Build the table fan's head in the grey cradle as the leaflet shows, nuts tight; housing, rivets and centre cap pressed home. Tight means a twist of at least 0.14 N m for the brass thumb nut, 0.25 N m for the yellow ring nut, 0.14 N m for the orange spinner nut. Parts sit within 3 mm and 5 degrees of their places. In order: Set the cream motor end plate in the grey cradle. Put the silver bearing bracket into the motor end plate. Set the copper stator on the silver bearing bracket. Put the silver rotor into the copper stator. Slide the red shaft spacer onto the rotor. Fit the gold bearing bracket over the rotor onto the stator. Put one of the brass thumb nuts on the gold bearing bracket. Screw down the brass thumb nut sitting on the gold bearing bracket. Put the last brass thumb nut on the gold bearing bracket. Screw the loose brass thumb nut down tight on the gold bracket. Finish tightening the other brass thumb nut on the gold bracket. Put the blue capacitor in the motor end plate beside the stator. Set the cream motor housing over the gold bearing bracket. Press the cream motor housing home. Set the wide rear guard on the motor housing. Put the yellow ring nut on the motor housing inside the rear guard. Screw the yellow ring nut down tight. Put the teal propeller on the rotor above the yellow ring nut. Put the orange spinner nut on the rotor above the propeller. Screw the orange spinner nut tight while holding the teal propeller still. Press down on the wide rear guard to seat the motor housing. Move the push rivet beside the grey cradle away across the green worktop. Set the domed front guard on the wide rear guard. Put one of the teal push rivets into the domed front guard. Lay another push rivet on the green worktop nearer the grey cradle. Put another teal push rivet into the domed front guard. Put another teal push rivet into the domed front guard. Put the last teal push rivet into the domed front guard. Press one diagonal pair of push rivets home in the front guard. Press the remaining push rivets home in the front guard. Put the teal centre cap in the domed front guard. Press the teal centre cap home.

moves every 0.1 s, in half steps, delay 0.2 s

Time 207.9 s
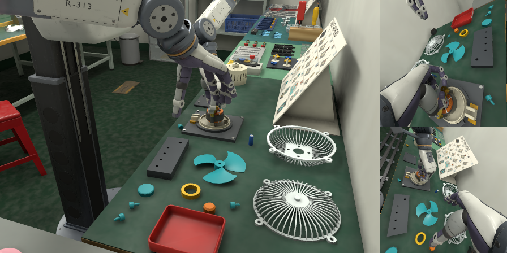C529 R504564394500600500575500566096t515488623i521606624m504606625r487607622l472604602e413499348 L517595450503600502458500591000t509465607i526445607m507456574r490459565l479461559e535521545

Lt507504500i493495500
Lt512503500i490496501
Lt511502499i491498500
Lt506499500i495501500
Lt502496499i499505499
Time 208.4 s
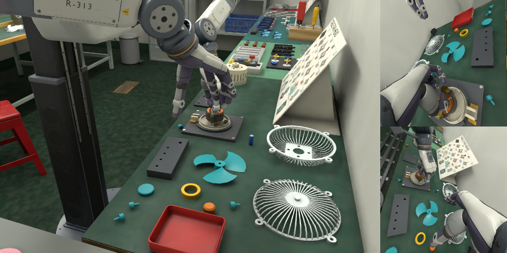C529 R505564394500600500575500566096t515488623i521606624m504606625r487607622l472604602e413499348 L517595450503600502458499591009t513470607i523437608m507456574r490459565l479461559e535521545

Lt500494499i501508499
Lt499495499
hold
Lt497496499i501504498
Li502505498
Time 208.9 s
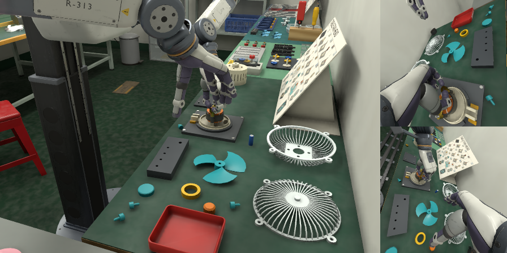C529 R505564394500600500575500566096t515488623i521606624m504606625r487607622l472604602e413499348 L517595450503600502458500591005t519468607i518440608m507456574r490459565l479461559e535521545

Lt495495499i503505498
Lt495495498i504506498
Lt495494498i504506498
Li503506498
Lt498494498
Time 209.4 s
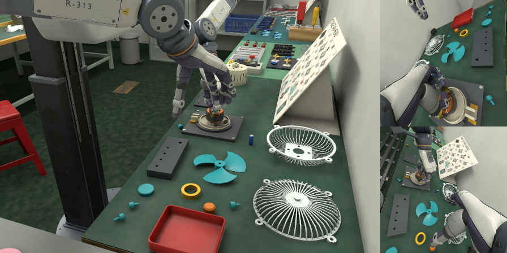C529 R504564394500600500575500566096t515488623i521606624m504606625r487607622l472604602e413499348 L517595450503600502458500591003t513467607i523442608m507456574r490459565l479461559e535521545

Lt497499500i502500500
Lt495502500i503497500
Lt495503500i504495500
Lt499503500i501495500
Lt505503500i496495500
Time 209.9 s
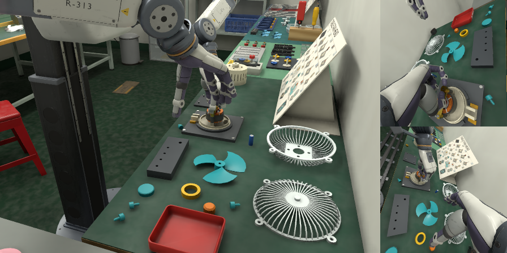C529 R504564394500600500575500566096t515488623i521606624m504606625r487607622l472604602e413499348 L517595450503600502458500591001t507466607i528443608m507456574r490459565l479461559e535521545

Lt511503500i491495500
Lt512503500i490497500
Lt508501500i493500500
Lt503498499i497504499
Lt500495499i500507499
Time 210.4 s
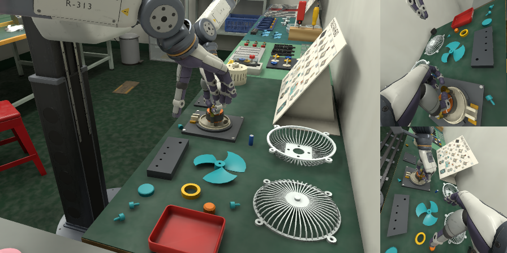C529 R505564394500600500575500566096t515488623i521606624m504606625r487607622l472604602e413499348 L517595450503600502458500591009t517471607i519436608m507456574r490459565l479461559e535521545

Lt500494499i501507499
Lt499496499
Lt498496499i501505499
Lt497496498i502505498
Lt496495498i503505498
Lt496495498i504505498
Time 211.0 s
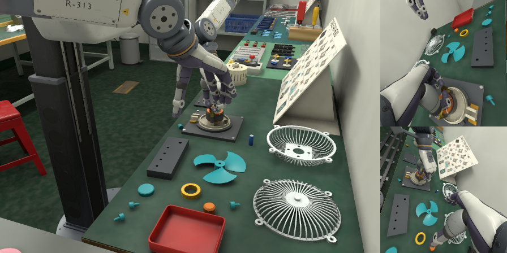C529 R504564394500600500575500566096t515488623i521606624m504606625r487607622l472604602e413499348 L517595450503600502458500591005t518468607i518440608m507456574r490459565l479461559e535521545

Lt496494499i504506498
Lt496494499i503506498
Lt497494498i502506498
Lt498494498
Lt496501500i503498500
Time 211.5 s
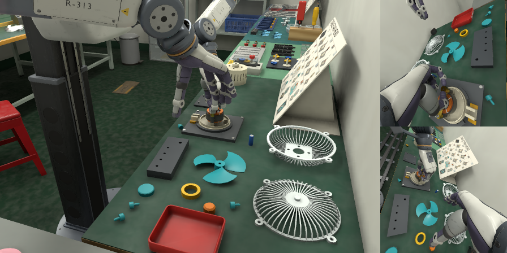C529 R504564394500600500575500566096t515488623i521606624m504606625r487607622l472604602e413499348 L517595450503600502458500591001t511466607i525443608m507456574r490459565l479461559e535521545

Lt495503500i503495501
Lt497503500
Lt503504500i499494500
Lt509504500i493495500
Lt512503500i489496500
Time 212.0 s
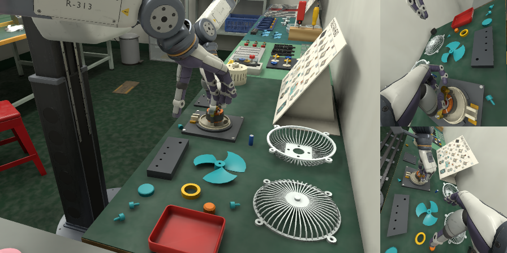C529 R505564394500600500575500566096t515488623i521606624m504606625r487607622l472604602e413499348 L517596450503600502458499591004t506468607i529440608m507456574r490459565l479461559e535521545

L500500500i491499500
Lt505499499i495502499
Lt502496499i500506499
Lt500494499i501508499
Lt499495499
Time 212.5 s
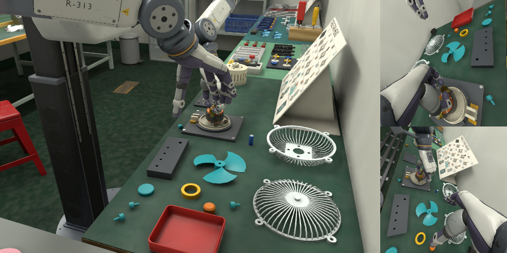C529 R505564394500600500575500566096t515488623i521606624m504606625r487607622l472604602e413499348 L517596450503600502458500591008t519470606i518437608m507456574r490459565l479461559e535521545

hold
Lt498496499i502505498
Lt496495498i503505497
Lt495495498i504505497
Lt495495498i504506497
Lt496494498i503506498
